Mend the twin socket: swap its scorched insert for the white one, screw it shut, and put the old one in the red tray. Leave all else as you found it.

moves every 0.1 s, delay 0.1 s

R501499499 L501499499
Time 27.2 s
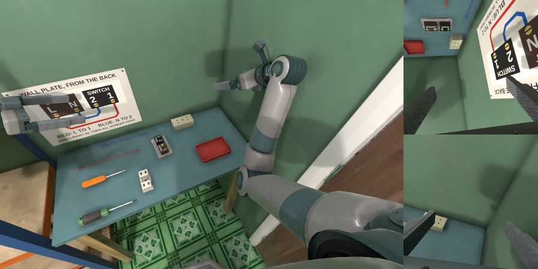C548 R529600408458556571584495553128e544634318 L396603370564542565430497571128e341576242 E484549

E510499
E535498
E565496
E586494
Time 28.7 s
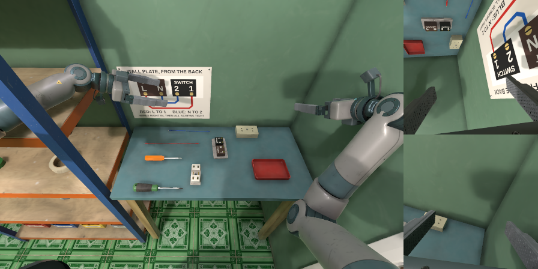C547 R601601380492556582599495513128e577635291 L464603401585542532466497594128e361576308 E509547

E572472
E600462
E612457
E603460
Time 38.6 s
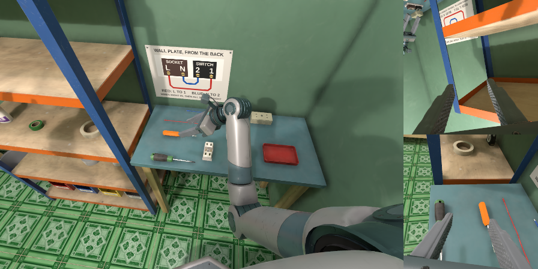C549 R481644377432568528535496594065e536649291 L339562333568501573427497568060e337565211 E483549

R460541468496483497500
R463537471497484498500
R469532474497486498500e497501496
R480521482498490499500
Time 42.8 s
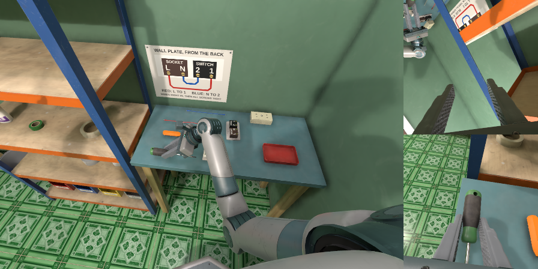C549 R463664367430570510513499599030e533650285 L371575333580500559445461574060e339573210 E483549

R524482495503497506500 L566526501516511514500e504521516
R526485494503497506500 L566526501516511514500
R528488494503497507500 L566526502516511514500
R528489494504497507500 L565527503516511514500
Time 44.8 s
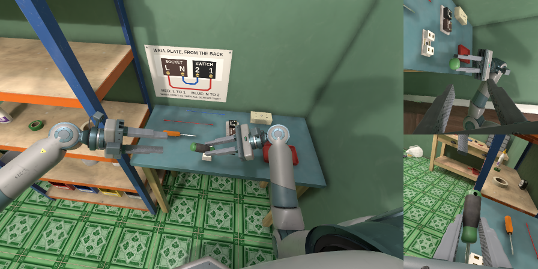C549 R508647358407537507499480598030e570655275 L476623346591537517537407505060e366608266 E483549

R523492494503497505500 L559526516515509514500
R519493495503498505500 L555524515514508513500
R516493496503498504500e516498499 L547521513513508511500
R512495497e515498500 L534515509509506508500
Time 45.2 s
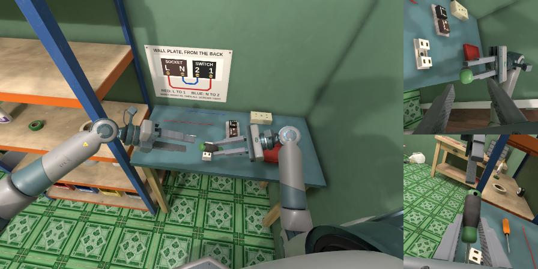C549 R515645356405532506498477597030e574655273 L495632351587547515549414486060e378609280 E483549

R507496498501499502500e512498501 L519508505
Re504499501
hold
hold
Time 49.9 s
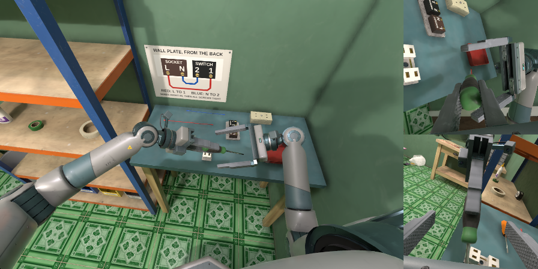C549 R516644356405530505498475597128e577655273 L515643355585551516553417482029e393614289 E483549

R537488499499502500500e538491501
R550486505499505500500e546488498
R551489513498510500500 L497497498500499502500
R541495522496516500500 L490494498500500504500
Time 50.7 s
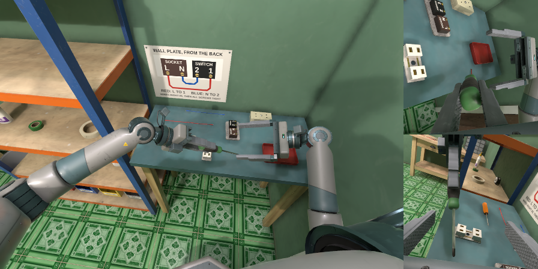C549 R539641366409531527522482596128e590652269 L509640355579559516561422483029e388607291 E483549

R520508533495523499500 L467484498498500514500
R520507533494523499500e482505499 L466484497497500514500
R520507533494523500500 L466485497497500514500
R520507533495523500500 L466485497497500514500
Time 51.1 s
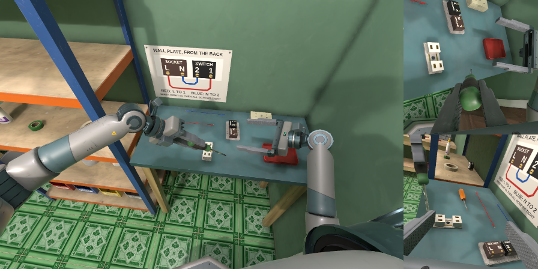C549 R545644378419534547546488588128e585653268 L498636354569571514572433485029e383596295 E483549

R521508533495523500500 L465484497497500514500
R521508532495523499500 L466484497497500514500
R522507532494523499500 L466483497497500515500
R521507532494523499500 L466484497497501515500
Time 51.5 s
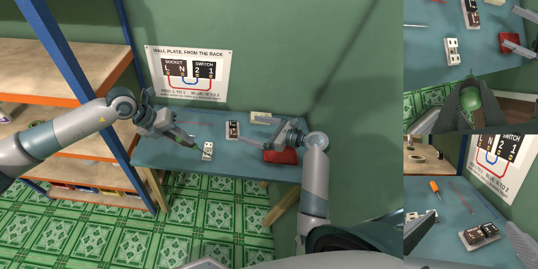C549 R553648389434538565568493573128e578655270 L487631354556582511582445487029e380585297 E483549

R522508532495523499500e468503514 L465483497497500515500
R522508531495523500500e460503517 L465484497497500514500
R522508530495523500500 L465483497497500514500
R522508530494524499500 L465483497497500514500
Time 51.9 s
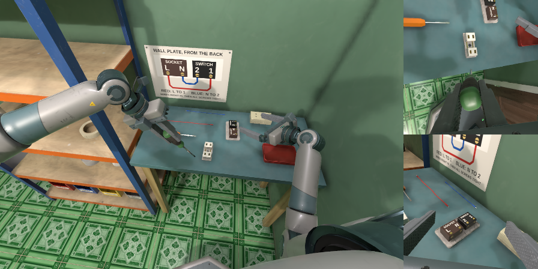C549 R560651400453543577584497554128e567656275 L475626353542591508591459489029e378575299 E483549

R522509530494524499500 L465483497497500514500
R522508529494523499500 L466483497497500514500
R523508529494523499500 L466482497497500515500
R523508529494523499500 L466482497497500515500
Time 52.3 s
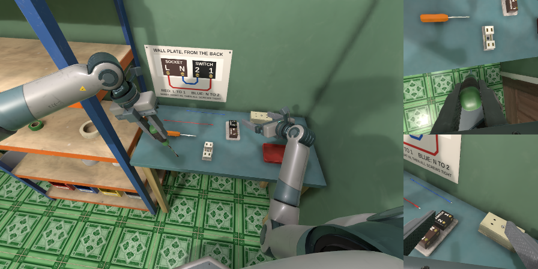C549 R568654410474549584596500529128e556654282 L463620353526596505596474490029e377565301 E483549

R523508529495523500500 L466482497497500515500
R524507528495523500500e453482536 L467483497497500514500
R522507526495523499500e448476539 L469484497497500513500
R519507523494521499500e450474539 L472485497498500511500
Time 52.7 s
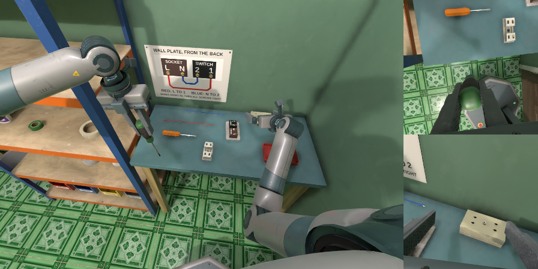C549 R576657420497554584600501503128e542649293 L452615352510599502599490490029e377557302 E483549

R514506517495516499500e463477531 L478488498498500509500
R508503510497510500500e479486519 L487492498
Re491493509
R502499500
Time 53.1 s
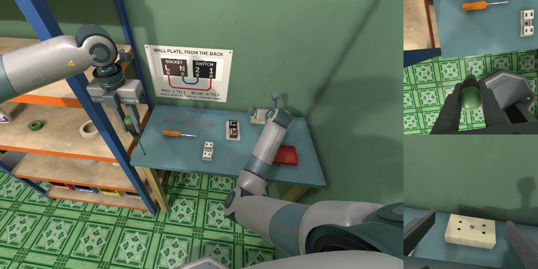C549 R580659426511558581599500486128e533644300 L446611352500600500600499491029e377553302 E483549

hold
hold
R503513504
R506526509
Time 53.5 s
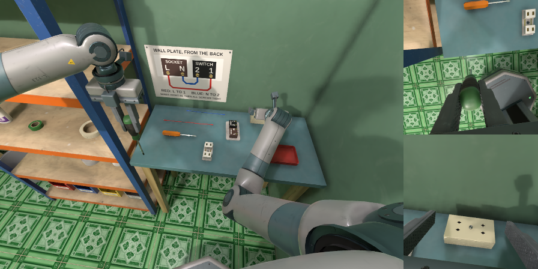C549 R581659426512558581599500485128e533643301 L445611352500600500600500491029e377553302 E483549

R507536513500499499500
R506535513e508499506
R503528509e501496507
R502518506e496494508
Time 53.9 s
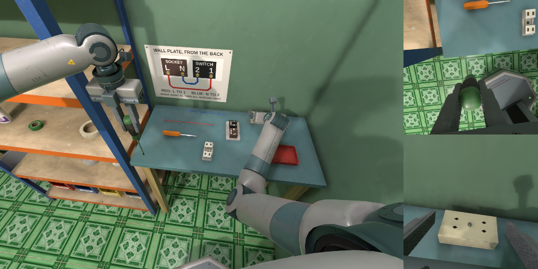C549 R583670431512558581599500486128e536643302 L445611352500600500600500491029e377553302 E483549

R500509503
hold
hold
hold
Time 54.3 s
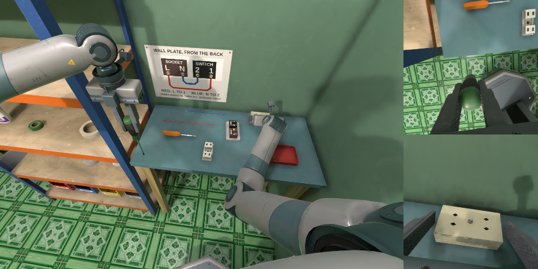C549 R583674432512558581599500486128e535643303 L445612352500600500600500491029e377553302 E483549

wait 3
R500498499
hold
hold
R500499499500500500460
R500499499500500500460
R500499499500500500460
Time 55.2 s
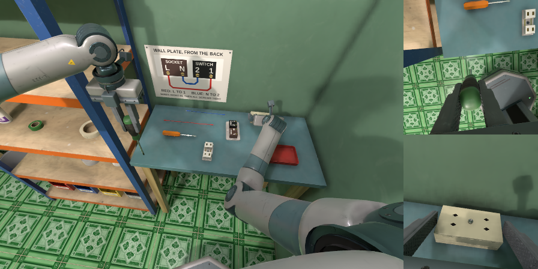C549 R583674432512558581599500486109e535643303 L445611352500600500600500491029e377553302 E483549

R500499499500500500490
R500493499500500500490
R500484499500500500490
R497472498501499500500 L503499501
R492462495501497501500 L507499504
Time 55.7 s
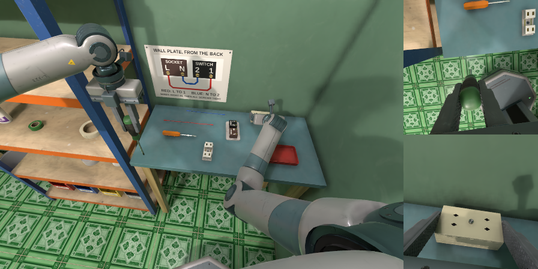C549 R583670432511558581599500486109e534642304 L446612352500600499600500491029e377553302 E483549

R478463488500492500500 L513499507
R460472479500486500500e493507485 L517498510
R444486471500480500500e495513473 L521498512
R435496466500477500500e496516467 L524498514501500500500
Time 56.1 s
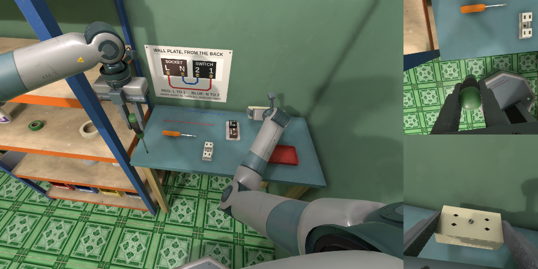C549 R569660425498558581600499503109e531643300 L452611356500600499600500491029e382553306 E483549

R431500464501475501500e497515466 L525499515
R431502464501475500500e507517465 L526499516
R430503463500474501500e515517466 L526499516
R430504462500474500500e515515469 L526498516
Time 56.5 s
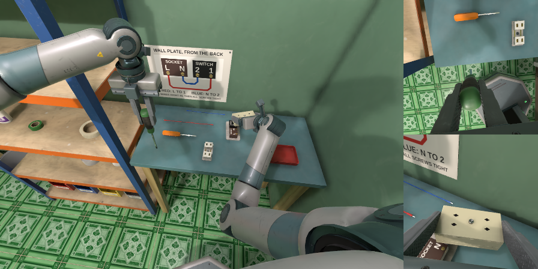C549 R549661415479558579596499527109e531649288 L459611361500600500600500491029e391552311 E483549

R431504461500474501500e509511474 L526498516
R431503461500475501500e507509477 L526498516
R431503462500475501500e517510479 L526498516
R431503461500475500500e519508482 L526498516
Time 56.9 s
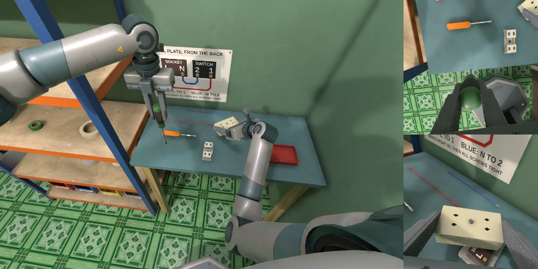C549 R526662403457558569585500553109e534652279 L468611366500600500600500490029e400552316 E483549

R432504460500474500500 L526499516
R432504459500474501500 L526499516
R433503460500474501500 L525499516
R433503460500475501500 L523498515
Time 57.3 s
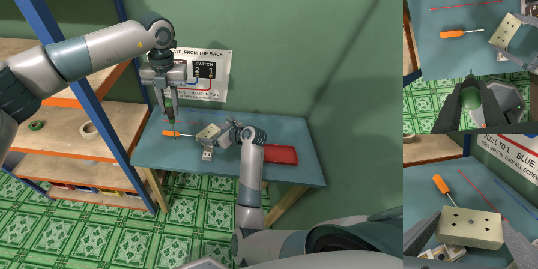C549 R500664389437558552563499577109e537654274 L477611373500600500600500490029e410551319 E483549

R439503462500477500500 L521498513
R447503467500480500500 L518498511
R462501475500485500500 L514498508
R478500486
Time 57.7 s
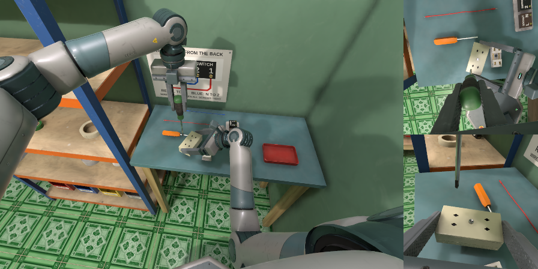C549 R485665379428558538546499589109e535654273 L483611377500600500600500490029e419551322 E483549

hold
hold
hold
hold
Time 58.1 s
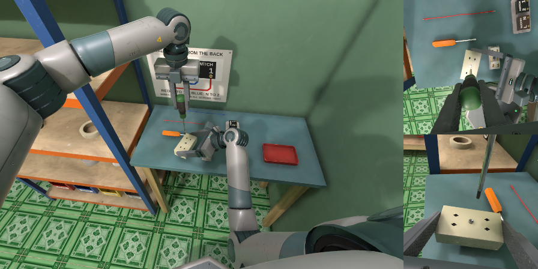C549 R483665378427558536544500590109e535654273 L484611377500600500600500491029e419551322 E483549

R500511499500500501500 L500512498
R500523499 L500525498
R500527498 L500538498
R500521498 L500542498
R500511498 L500539497
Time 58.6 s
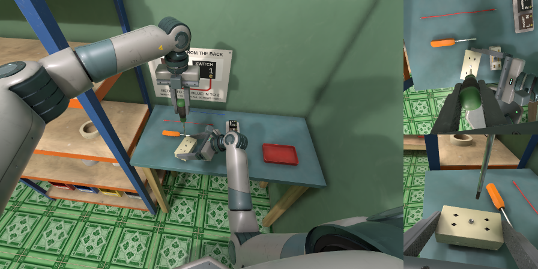C549 R482672378426558535543500590109e535654271 L484620377500600500600500491029e419557322 E483549

L500532497
R500500499 L500520498
hold
L500502499
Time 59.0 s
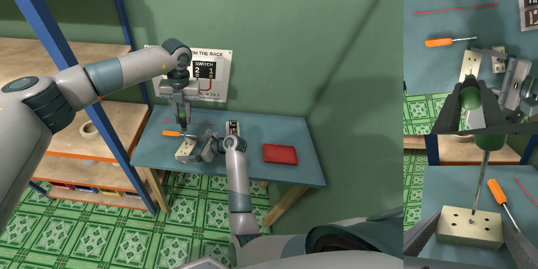C549 R482674378426558536544500590109e535654271 L484630377500600500600500491029e419562321 E483549

hold
hold
L499501499
L498506499
L498509499
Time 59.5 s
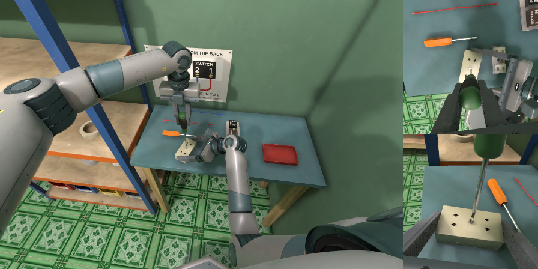C549 R482674378427558536544500590109e535654271 L484631377500600500600500491029e419562321 E483549

L498511499
L499510499
L500509499
L500507499500492501500
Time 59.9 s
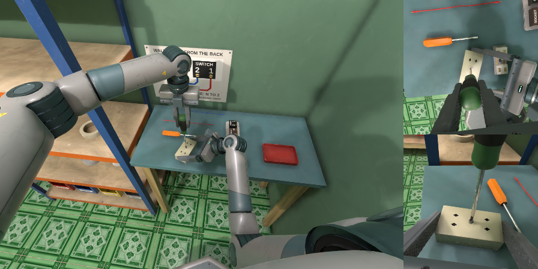C549 R482674378427558536544500590109e535654271 L483634377500600500600500491029e419564321 E483549

L500505498500477501500
L500504498500462500500
L499503498500454500500
L499503498500451500500
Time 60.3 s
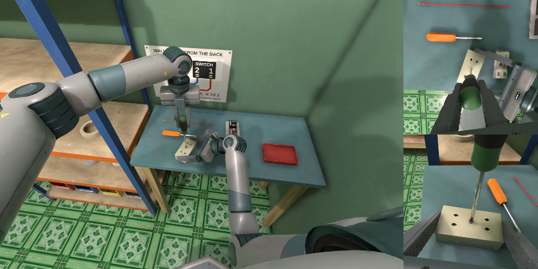C549 R482674378427558536544500590109e535654271 L484634377500600500597500524029e419564321 E483549

L500503498500451500500
L500503498500451500500
L500503498500450500500
L500502498500450500500
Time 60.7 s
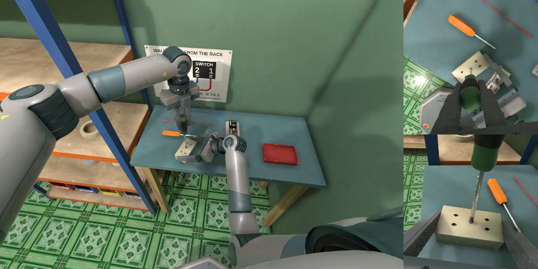C549 R482674378427558536544500590109e535654271 L484634377500600500574500567029e419565321 E483549

L500502498500450500500
L500501498499451500500
L500502498499451500500
L500502498499450500500
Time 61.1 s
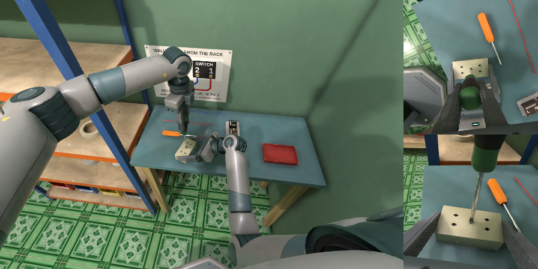C549 R482674378427558536544500590109e535654271 L484634377500600501526499597029e419567321 E483549

L500503498499450501500
L500503498499450501500
L500502498499450500500
L500503498499451500500
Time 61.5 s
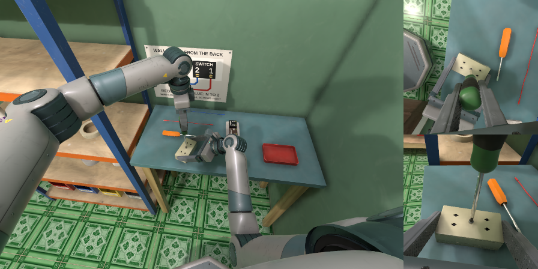C549 R482674378427558536543500590109e535654271 L484634377500600501469499595029e420568321 E483549

L500503498499451500500
L500503499499451500500
L500503499499450500500
L500503498499450500500
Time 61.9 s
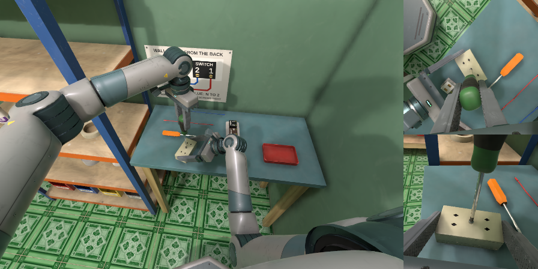C549 R482674378426558536543500590109e535654271 L484634377500600501423499564029e421569321 E483549

L500503498499450500500
L500503498499450500500
L500503498499450499500
L499504499499450499500
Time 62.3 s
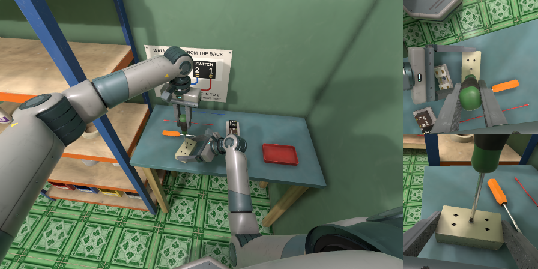C549 R482674378426558536544500590109e535654271 L484634378499600501401499512029e421571321 E483549

L499504499499451499500
L500504499499451499500
L500503498500451500500
L500504498500450500500
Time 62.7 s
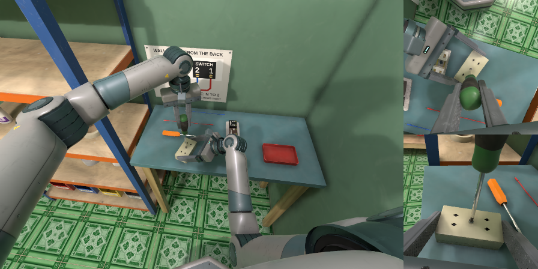C549 R483674378426558536544500590109e535654271 L484634378500600500410500457029e422573320 E483549

L500504498500450499500
L499504499500450499500
L499504499500450499500
L499503499500450499500
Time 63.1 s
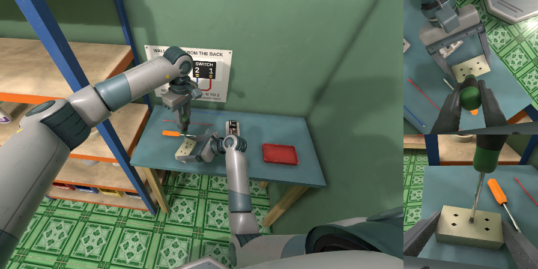C549 R482674378426558536544500590109e535654271 L484634378499600500453500411029e422575320 E483549

L500503499500452499500
L500503499500465499500
L500503499500480500500
hold
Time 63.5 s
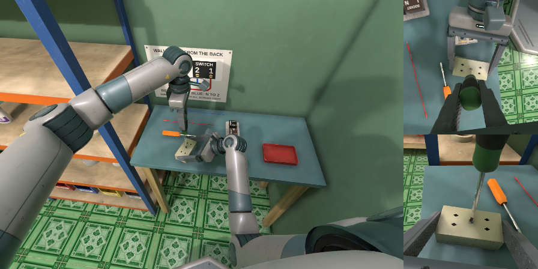C549 R482674378427558536544500590109e535654271 L484634378500600500493500400029e423577320 E483549

hold
hold
hold
L500501499500504499500
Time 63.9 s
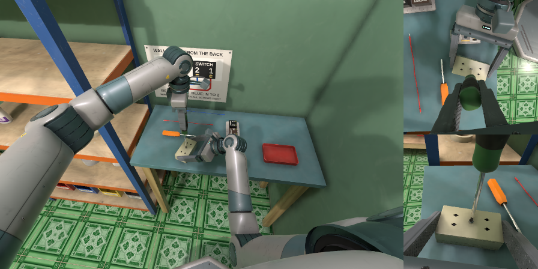C549 R482674378426558536544500590109e535654271 L484634378499600500497500400029e423577320 E483549

L500498499500507499500
L500494499500507499500
L500490499500508500500
L501489499500524500500
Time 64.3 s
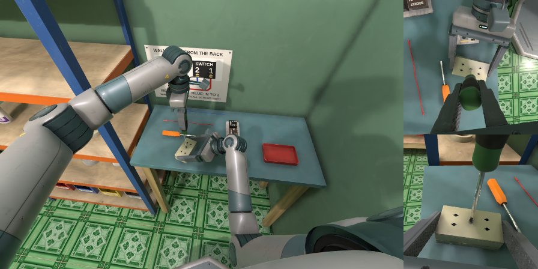C549 R483674378427558536544500590109e535654271 L484633377500600500490500401029e422576319 E483549

L501492498500543500500
L501496498500559500500
L500499498500565500500
L500499499500567500500
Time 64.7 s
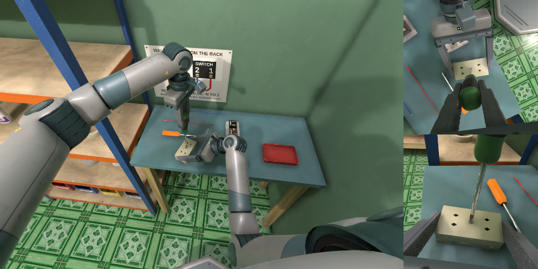C549 R482674378426558536544500590109e535654271 L484632377500600500438500422029e422572320 E483549

L500499498500567500500
L500499498500567500500
L500498498500567499500
L500498498500568499500
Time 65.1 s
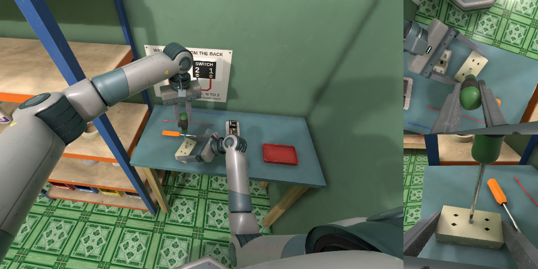C549 R482674378426558536544500590109e535654271 L484632377500600500401500488029e421569321 E483549

L500499498500568500500
L500499498500568500500
L500499498500568500500e500498500
L499498498500568500500
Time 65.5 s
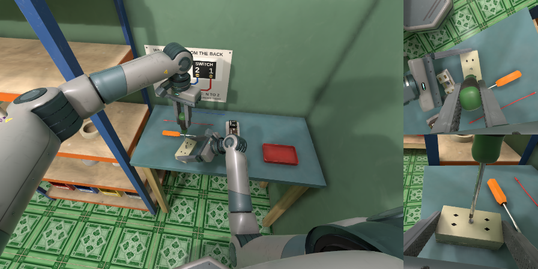C549 R482674378426558536544500590109e535654271 L484632377500600500422500562029e420567321 E483549

L499499498500568500500
L499499498500568500500
L499499498500568500500
L499499498500567500500
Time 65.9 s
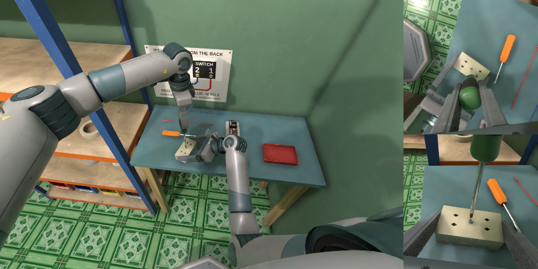C549 R483674378426558536544500590109e535654271 L484632377500600500489500599029e420565321 E483549

L499498499500567500500
L499498499499568500500
L499499499500568500500
L499499499500568500500
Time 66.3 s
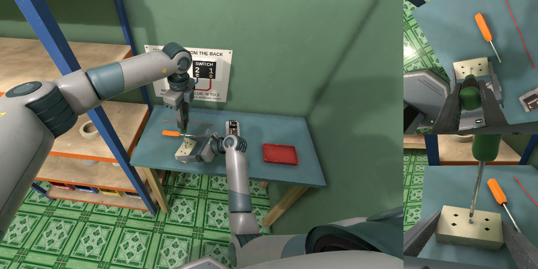C549 R482674378426558536544500590109e535654271 L484632377500600500569500572029e419563321 E483549

L499499499500568500500
L499499499500568500500
L499499500500564500500
L500498500500546500500
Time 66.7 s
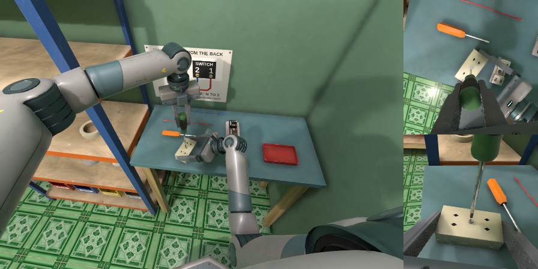C549 R483674378427558536544500590109e535654271 L483632377500600500599500512029e419561321 E483549

L500498500500525500500
hold
hold
hold
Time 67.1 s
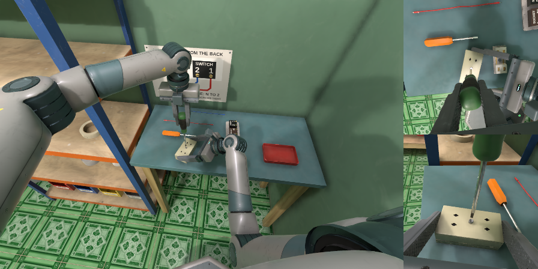C549 R483674378427558536544500590109e535654271 L483632377500600500600500491029e419561321 E483549

hold
L501500498
L501502497
L501504497
L500505498
L500506499
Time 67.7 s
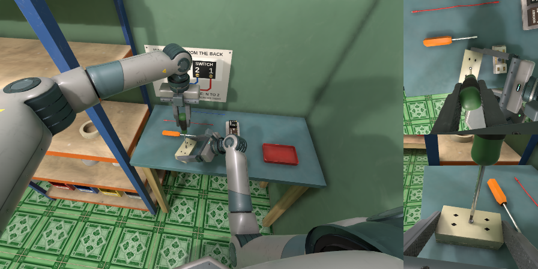C549 R483674378427558536544500590109e535654271 L484633377500600500600500491029e419562321 E483549

L500507499501497500500
L500505499501478500500
L500503498500457500500
L500503499500440499500
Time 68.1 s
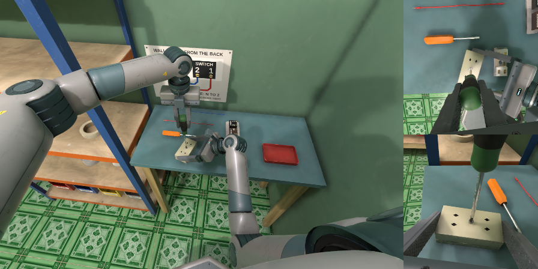C549 R482674378426558536544500590109e535654271 L484634377500600500598500519029e419563322 E483549

L500503499500434499500e501511499
L500503499500431499500
L500503499500431500500
L501503499500430500500
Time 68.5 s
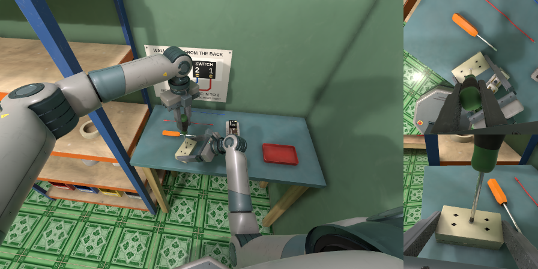C549 R482674378427558536544500590109e535654271 L484634377500600500564500577029e420565321 E483549

L501503499500431500500
L500503499500430499500
L500503499500431499500
L500503499500430499500
